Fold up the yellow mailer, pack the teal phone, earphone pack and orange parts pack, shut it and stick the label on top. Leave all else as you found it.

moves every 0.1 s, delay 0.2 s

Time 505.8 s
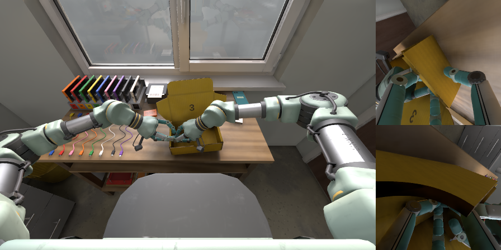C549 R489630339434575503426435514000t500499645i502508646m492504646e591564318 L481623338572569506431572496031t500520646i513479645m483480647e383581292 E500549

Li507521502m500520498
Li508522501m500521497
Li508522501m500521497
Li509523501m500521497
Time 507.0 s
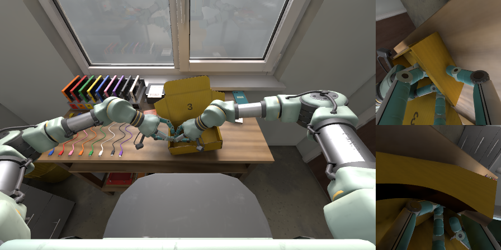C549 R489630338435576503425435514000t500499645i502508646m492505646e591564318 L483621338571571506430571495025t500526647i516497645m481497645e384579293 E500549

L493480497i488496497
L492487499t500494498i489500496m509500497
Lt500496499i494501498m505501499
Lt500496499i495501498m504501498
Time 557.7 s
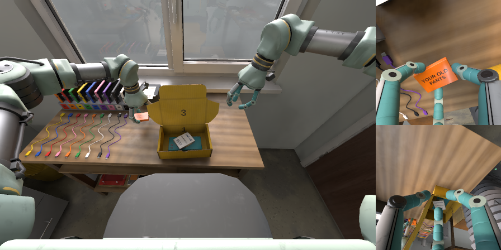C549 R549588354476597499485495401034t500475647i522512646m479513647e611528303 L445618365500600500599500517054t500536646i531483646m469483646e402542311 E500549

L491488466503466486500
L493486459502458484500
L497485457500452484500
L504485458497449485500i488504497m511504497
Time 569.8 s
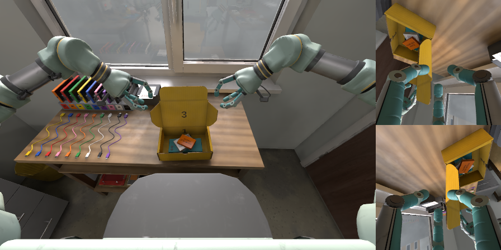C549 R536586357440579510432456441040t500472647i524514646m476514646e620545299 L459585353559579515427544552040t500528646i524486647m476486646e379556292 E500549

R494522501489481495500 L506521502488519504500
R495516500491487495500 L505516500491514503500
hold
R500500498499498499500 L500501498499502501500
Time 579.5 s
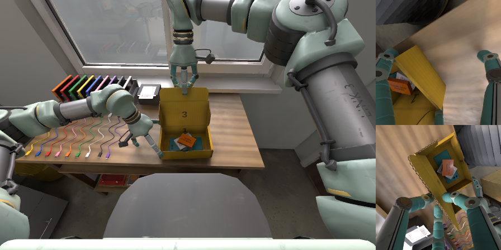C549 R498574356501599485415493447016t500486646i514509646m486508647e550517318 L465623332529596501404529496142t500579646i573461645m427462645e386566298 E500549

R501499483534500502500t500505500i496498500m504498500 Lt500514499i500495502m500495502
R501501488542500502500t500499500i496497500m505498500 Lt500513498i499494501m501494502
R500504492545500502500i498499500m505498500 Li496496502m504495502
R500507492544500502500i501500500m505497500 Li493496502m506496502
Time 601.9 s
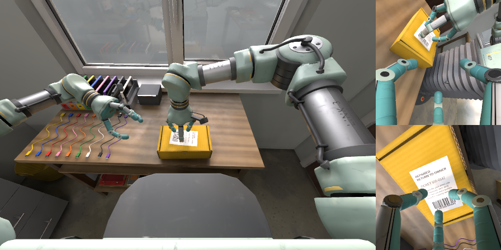C549 R494612335500600500416500446046t500469647i526515646m472517647e562535323 L450595331583544466540410483086t500552647i544475647m456475647e375560286 E500549

R500509499m501499500 Li501500500m499500500
R501505499
R501504499
R501500499
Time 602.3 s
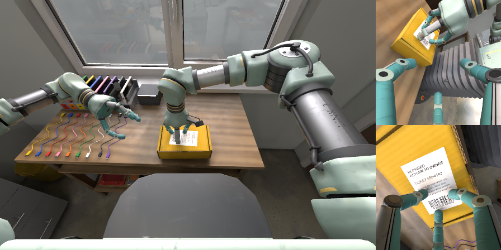C549 R491615335500600501416500446044t500470646i526515646m474516646e559537324 L448594331583544466540410483089t500553646i546473647m455473647e374560286 E500549

R502495499
R508483500
R514472500
R514474499
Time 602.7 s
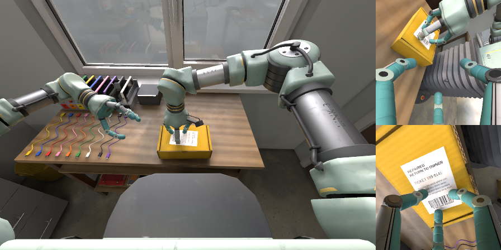C549 R492614335500600500416500446044t500470647i526515646m474515647e559537324 L448594331583543466540410484089t500553646i546474647m454474647e374560285 E500549

hold
R503495499
R500498500
hold
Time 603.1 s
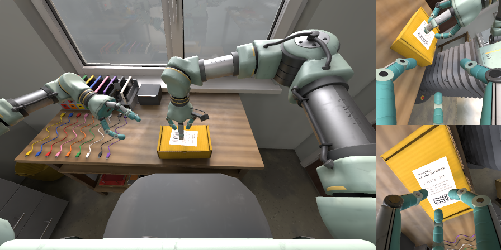C549 R495607335500600500416500446044t500470647i526515646m474515647e563532323 L448594331583544466540410483089t500553646i546474647m454474647e374560286 E500549

R502497499t500499500i501500500m499500500
R511489499
R521480500t500498500i502501500m498501500
R529474500
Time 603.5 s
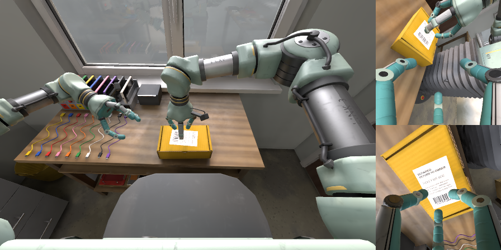C549 R495607335500600500416500446045t500470647i526515646m474515647e563532322 L448594331583543466540410484089t500553646i546474647m454474647e374560285 E500549

R534473500t500496500i504502500m497502500
R538474500m497502500
R541476501t500496500i503502500m497502500
R544478501t500496500i504503500m496503500e537485485
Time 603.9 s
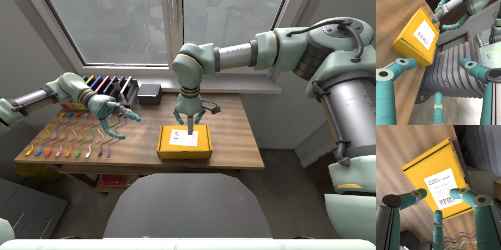C549 R505599335500600500416500446050t500467647i529516646m472516647e571527320 L448594331583544466540410483089t500553646i546474647m454474647e374560285 E500549

R547481501i503502500e539486483
R551485501t500493500i506504500m494504500
R552488501m495503500
R538493500i504502500
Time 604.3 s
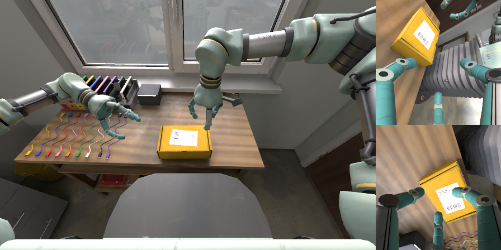C549 R520592336500600500416500446060t500462647i533519647m468519647e584522315 L448594331583543466540410483089t500553646i546474647m454474647e374560285 E500549

R520496499
hold
hold
hold
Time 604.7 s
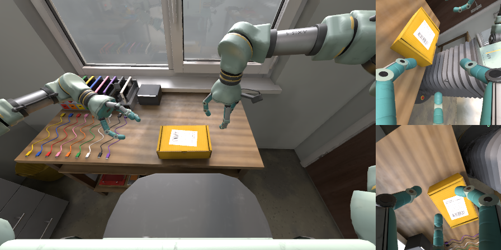C549 R531590337500600500416500446069t500457647i537521646m463521647e595520310 L448594331583544466540410483089t500553646i546474647m454474647e373560285 E500549

hold
hold
hold
hold
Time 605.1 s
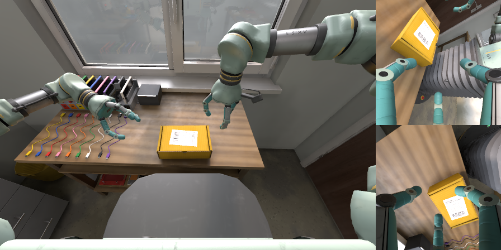C549 R531590336500600500416500446069t500457647i537521646m463522647e596520310 L448594331583543466540410484089t500553646i546474647m454474647e374560285 E500549

hold
hold
hold
hold
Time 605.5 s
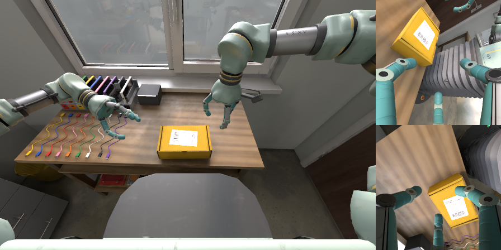C549 R531590336500600500416500446069t500457647i537521646m463522647e596520310 L448594331583544466540410483089t500553646i546474647m454474647e374560285 E500549

hold
hold
hold
hold
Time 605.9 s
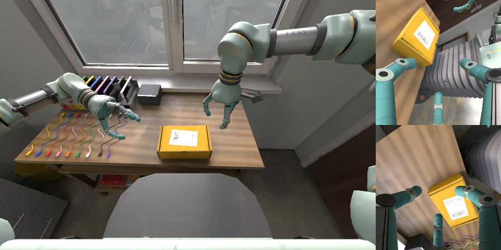C549 R531590337500600500416500446069t500457647i537521646m463522647e596520310 L448594331583544466540410483089t500553646i546474647m454474647e374560285 E500549

done
